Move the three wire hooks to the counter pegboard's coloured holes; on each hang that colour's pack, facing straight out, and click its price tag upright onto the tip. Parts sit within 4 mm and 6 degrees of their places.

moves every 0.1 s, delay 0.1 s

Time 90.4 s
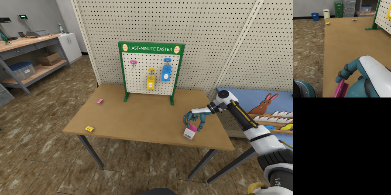C539 R569632349469581451416500554046t515509625i524559626m506580625r490540566l478540559e607592281 E484537

Ri500493499 B503508496
Rt500503500i500497499m500499500 B506516492
Rt500508499i499497498m500496499 B509525488
Rt500506500i500497500m500495500 B512533484
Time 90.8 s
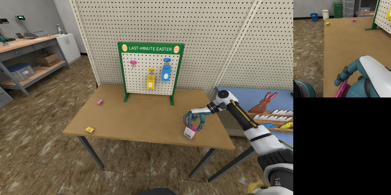C539 R567632348468581451416500554039t515511624i524553625m506579625r490540566l478540559e605592281 E484537

R498498499500500499500t500507500m500495500 B516541479
Rt500506500m500496500 B519548476
R499499500t500507500m500495500 B520553474
Rt500506500m500495500 B522557472
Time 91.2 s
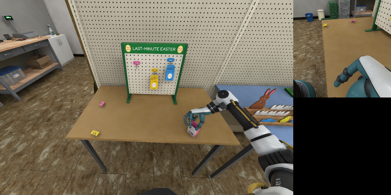C539 R568631348469582451416501554027t515519624i524550625m506573625r490540566l478540559e606592281 E484537

Rt500506500m500495500 B524561469
Rt500506500m500495500 B525563468
Rt500506500m500495500 B525564468
Rt500506500m500495500 B525564468
